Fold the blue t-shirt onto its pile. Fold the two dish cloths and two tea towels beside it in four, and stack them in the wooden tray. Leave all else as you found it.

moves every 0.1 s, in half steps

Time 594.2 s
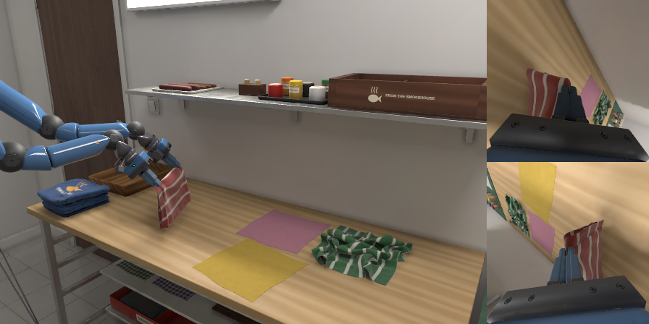C517 R419628592565576499424565511004e317584547 L428628648566573519575436487004e312578626

B482516487
B487512491
B492507494
B496503497
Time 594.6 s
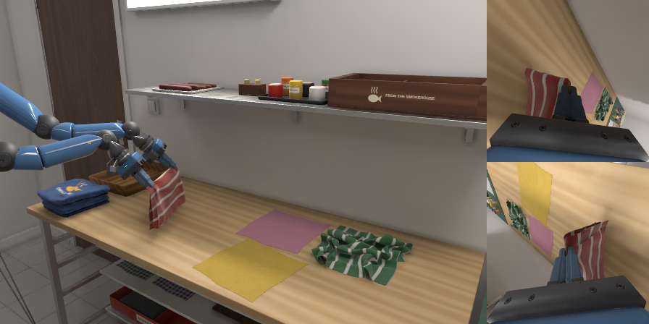C517 R413628590565576497425565513004e309584548 L424628647566573517575436485004e307578628

B496503497
B491507494
B485512489
B478517486
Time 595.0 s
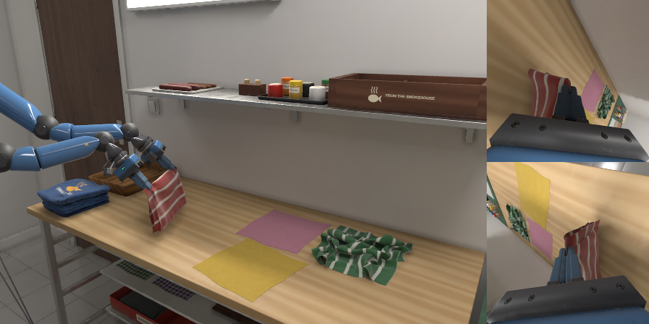C517 R410629588564577496425564515004e305584549 L423629644566573516575436483004e304578629

B473522482
B468526479
B465529476
B462531474
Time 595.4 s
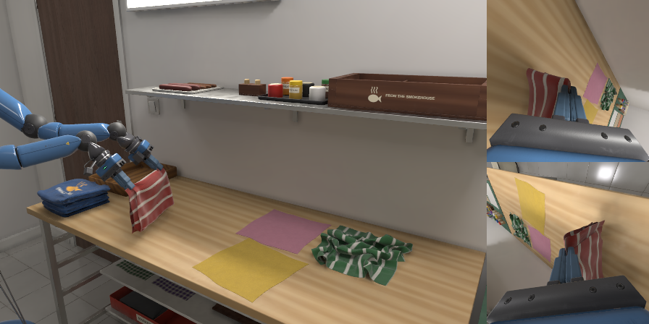C517 R394628586564576491426564520004e288584553 L410628641567573511573436478004e293578633

B461533472
B459535470
B458535470
B458535470
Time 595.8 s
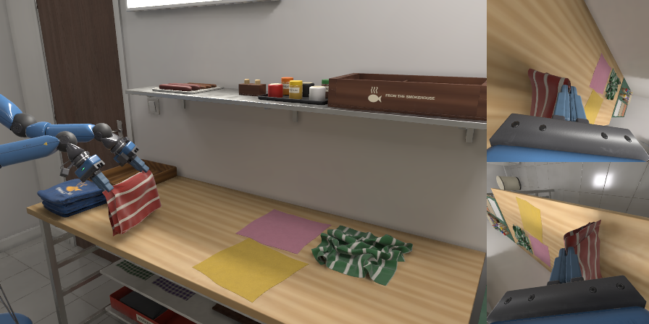C517 R375628583563576485428564526004e266584560 L396628636568573505571436472004e278578639

B459534472
B461532473
B464530475
B468527477
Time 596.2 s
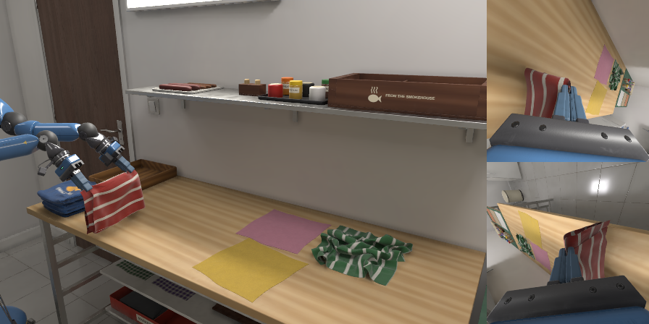C517 R356628583562576480431565532004e246584569 L382628634568573499568436466004e265578646

B472523480
B476519483
B482515487
B487510491
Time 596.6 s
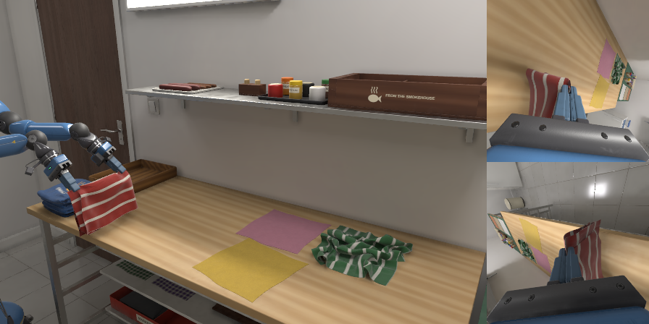C517 R346628583561576477432565535004e234584575 L374628633568573496567435463004e257578651

B493505496
B498503498
B498508498
B495517497
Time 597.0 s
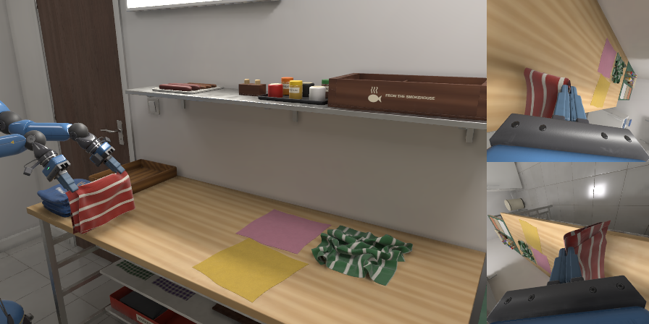C517 R346629583560576477432564536004e232584577 L374628633568573496567436462004e256578653

B491526495
B488534493
B486540492
B485544491
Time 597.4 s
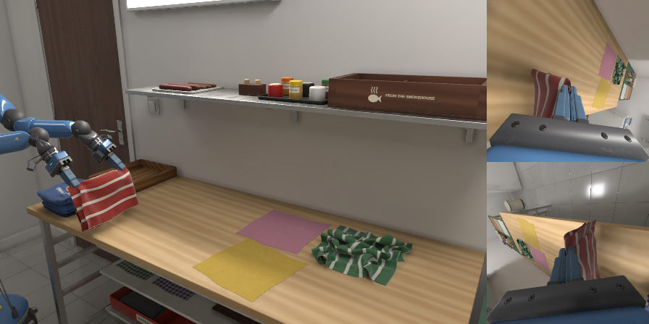C517 R342628594560576476433564537004e229584590 L371628644568573494566436461004e254578666

B485546490
B485546489
B486545490
B486542491
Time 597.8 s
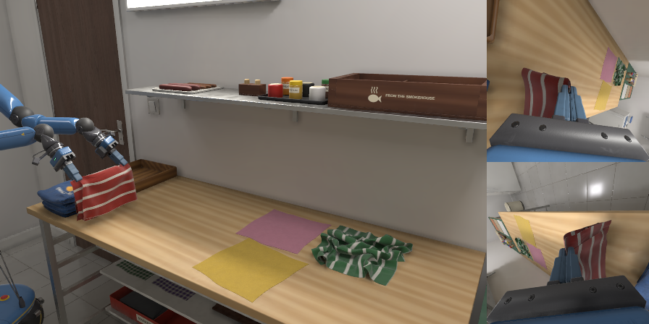C517 R338628612559576474435564540004e225584610 L369628661568573492564436459004e252578685

B488538492
B490531493
B492524495
B494516497
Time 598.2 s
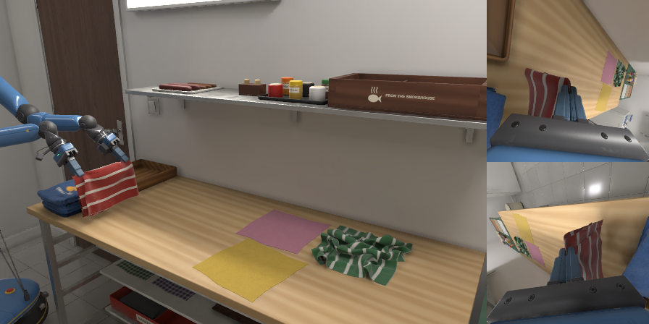C517 R335628623559576472435565541004e222584623 L367628671568573490564435458004e251578698

hold
B501505499
B505513500
B508525500
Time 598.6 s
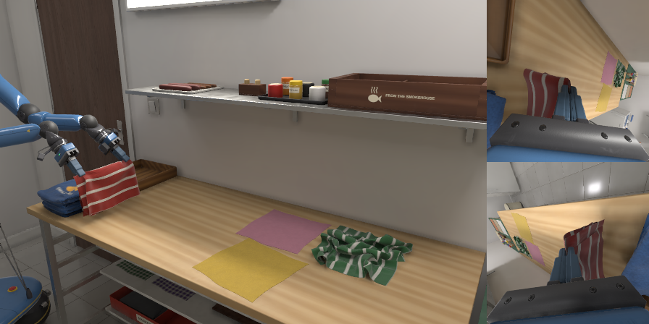C517 R337628624559576473436564542004e223584627 L368627672568573491563436457004e252578701

B512536500
B514545500
B517553500
B518557500
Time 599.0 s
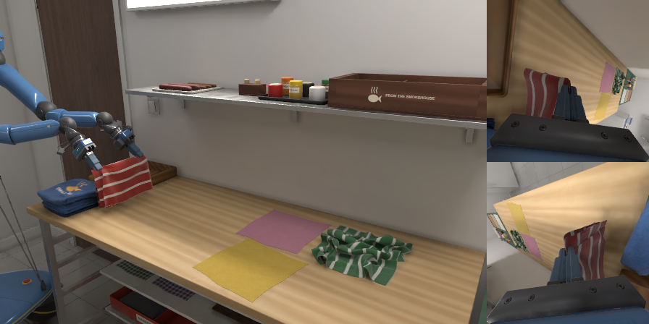C517 R349628645559576472435565541004e234584644 L381628693568573490564436457004e263578718

B519559500
B519559499
B519558499
B518555500
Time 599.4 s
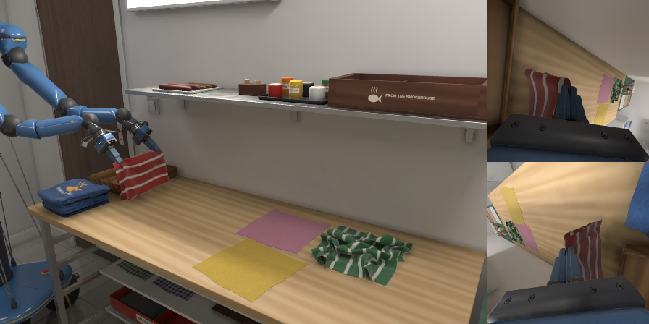C517 R363628668558576472436564541004e248584668 L395628716568573490563436457004e277578742

B517550501
B514543500
B511534500
B508524500
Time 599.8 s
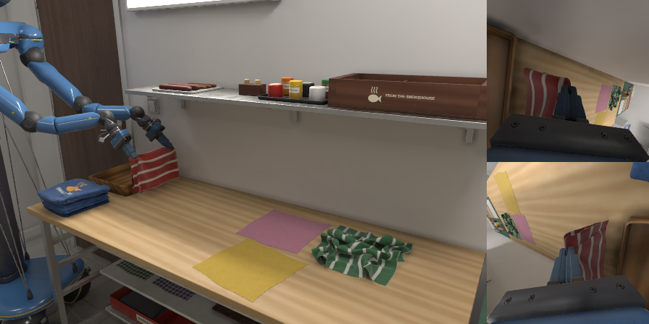C517 R374628686558576472435564541004e259584686 L406629734567573490564436458004e288578760

B504513500
hold
hold
hold
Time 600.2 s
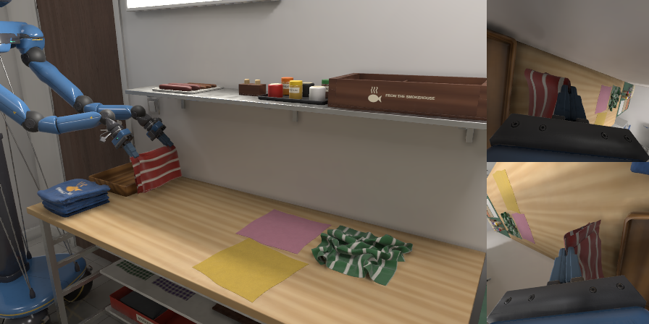C517 R374628686558576472436564541004e261584689 L406628734568573490563436457004e290578763

hold
hold
hold
hold
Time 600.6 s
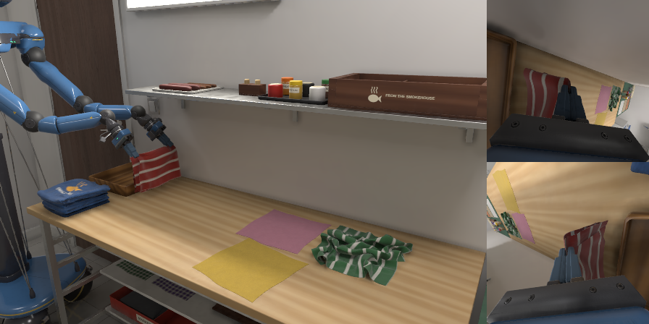C517 R374628687558576472435564541004e261584688 L406628734567573490564436457004e290578763

hold
hold
hold
hold
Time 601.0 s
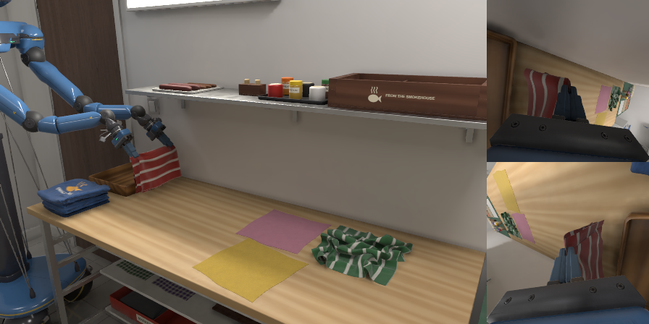C517 R374628686558576472436564541004e261584689 L406628734568573490563436457004e290578763

hold
hold
hold
hold
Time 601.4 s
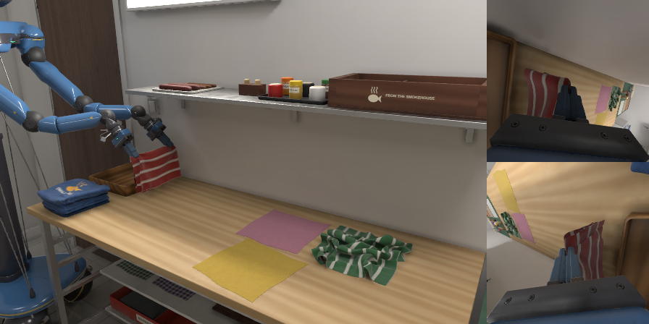C517 R374628686558576472435564541004e261584689 L406628734567573490564436457004e290578763

hold
hold
hold
hold
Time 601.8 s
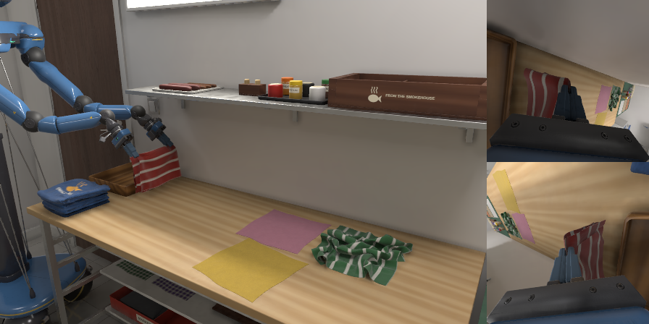C517 R374628686558576472435564541004e261584689 L406628734568573490563436457004e290578763

hold
hold
hold
hold
hold
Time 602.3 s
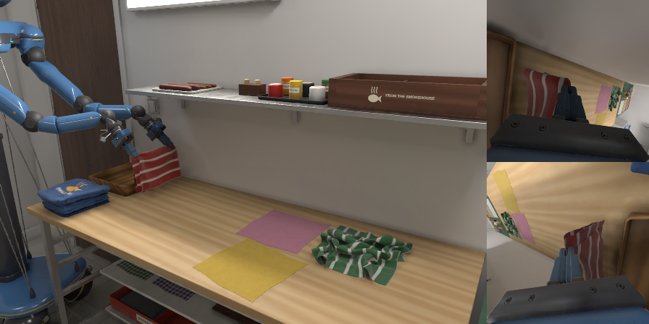C517 R374628686558576472435564541004e261584689 L406628734568573490563436457004e290578763

R501502504 L501502504
R503506508 L503506508502498498500
R504510514 L506510513
R504516516 L506514515504498497500
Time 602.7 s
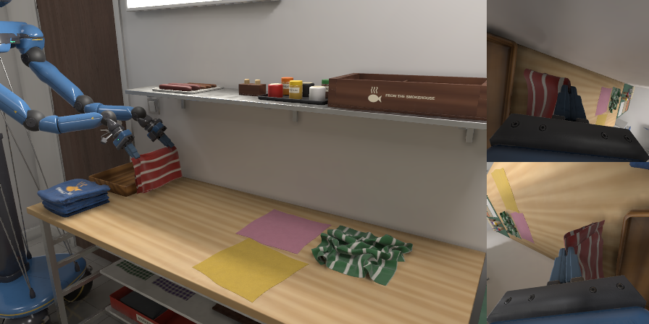C517 R375630688558576472435564541004e262583689 L407630736568572492563435457004e290577763

R505518519 L505518519504498497500
R503518522 L501520522504496497500
R497516521 L497518521
R491516518 L492516517502498500500
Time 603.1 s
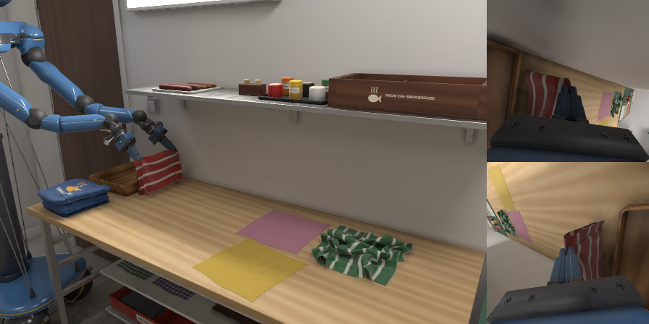C517 R375634692558576472436564541004e263581692 L407634740569572495563436457004e290577764

R484514515 L486512516
R478512513 L478510515
R466510517 L468510519
R459508524 L461508524
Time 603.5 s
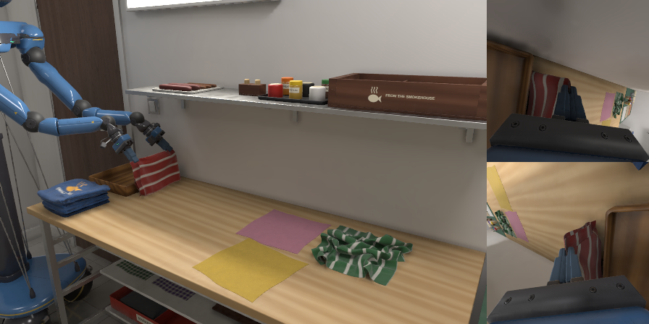C517 R369637697558576472435564541004e259585693 L402637745569572495564436457004e285583767

R456508527 L456508527
R454508527 L454508529
R457510525 L458510529
R461512524 L461512526
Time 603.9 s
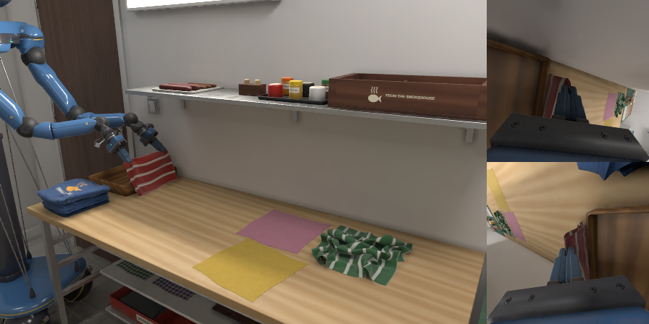C517 R360639703559576472436565541004e250591694 L392639751569572495564436457004e274593771

R463516522 L465516521
R465518520 L465518521
R466520519 L467520521
R466522519 L467522521
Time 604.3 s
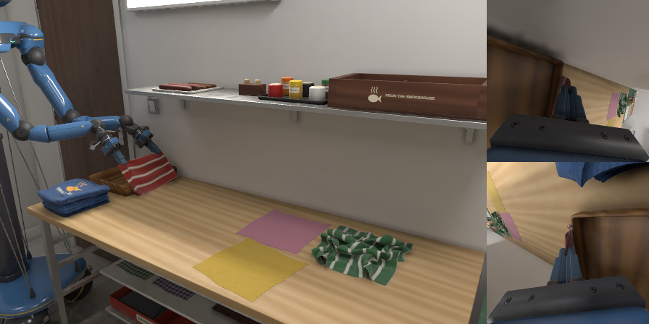C517 R352644707559576472436565541004e244595694 L384643755569572495564436457004e266598774

R466522519 L469522521
R466524519 L468524519
R468524519 L468524519
R470522517 L470522519
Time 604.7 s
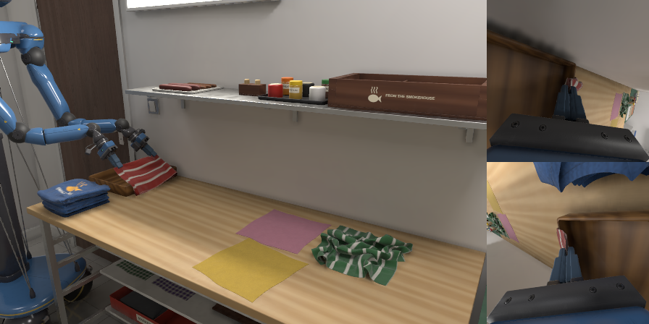C517 R345649711559576472436565541004e238598695 L377649760569572495563436457004e258602776

R470522517 L472522518502500500500
R468524517503500504500 L472524518502500502500
R470524517 L470526519503502504500
R472526516503502506500 L472524518503502504500
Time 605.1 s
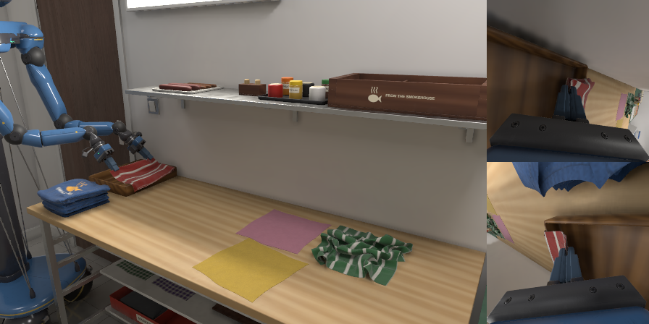C517 R338654715557578473434563542004e234600695 L371654764568573495564438456004e253604778

R472526516503502506500 L472524518501500506500
R472524516503500506500 L474524518501500506500
R474524514503500506500 L476524516503502506500
R476522514505500505500 L478522513503502506500
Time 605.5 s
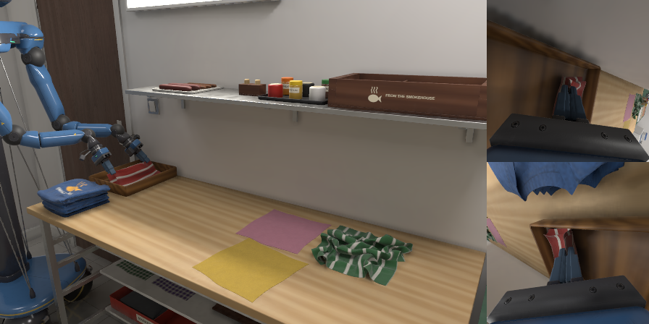C517 R333660719554581475432559544004e232601695 L365660768565576496567441454004e249605780

R475520512505500505500 L478520513503502508500
R477520511503500506500 L478520513503500508500
R479518511503500506500 L480520513503500506500
R479518511503500506500 L480520513503502506500
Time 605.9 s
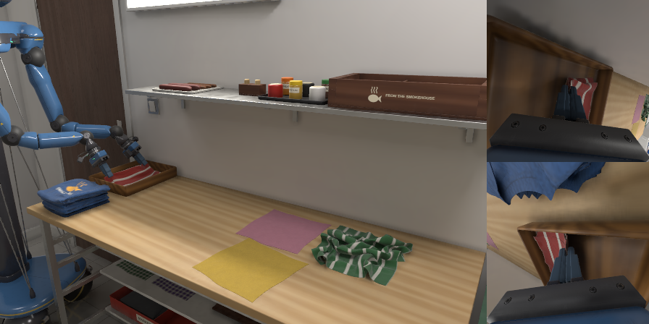C517 R328664722550583477430555545004e230601695 L360664770560580497569445453004e246606780

R479518511505502505500 L482518513503502508500
R481516511505502507500 L482516513501502508500
R481516509503500508500 L481514511501502508500
R483514509503500506500 L483514511503502508500
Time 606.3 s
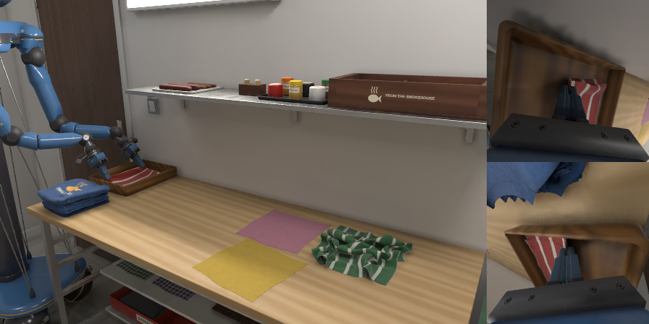C517 R324668724546586480427550547004e229602696 L356668773556583497572450451004e245606781

R485512508505500505500 L487512510503502506500
R489508506503500506500 L489510508501500506500
R492506503503500504500 L493506505
R494504503 L497502505502500502500
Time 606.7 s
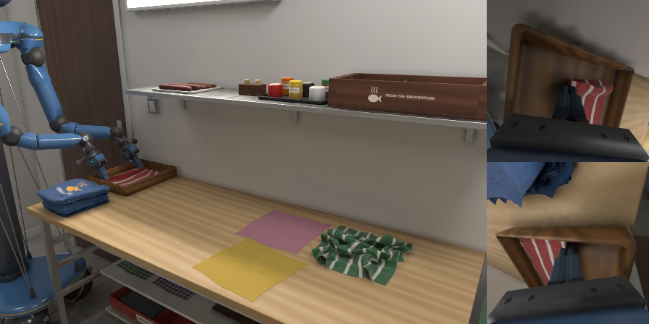C517 R322670725544588482426547548004e229602696 L354670774553585497573453451004e245606781

R496502501500500502500 L496502503
hold
hold
hold
R500500500500500500510 L502498500500500502510
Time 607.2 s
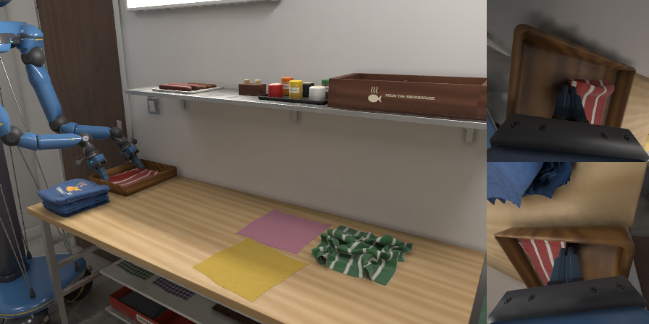C517 R321670725543588482425546548004e229602696 L354670775552585497573454450004e244606781

R498500500500500500506 L502498500500500502506
hold
hold
hold
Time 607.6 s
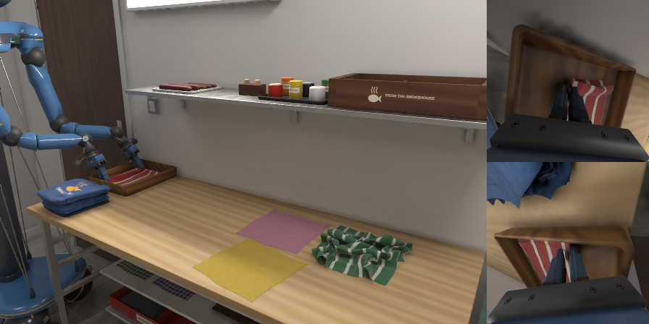C517 R321671725543588482425546548014e229602695 L354670775552586498574454450010e245606781

hold
hold
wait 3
R500498500500500500511 L498500500500500500510
hold
